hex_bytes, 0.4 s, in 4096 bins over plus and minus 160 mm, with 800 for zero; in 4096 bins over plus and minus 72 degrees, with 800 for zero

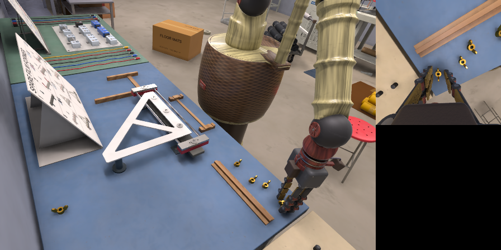R 355 584 407, 0 100 0, -11 0 99, 32. Base. Camera 605, 7 63 78, 99 -11 0

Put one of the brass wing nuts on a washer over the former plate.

800800800800800800F00800800800
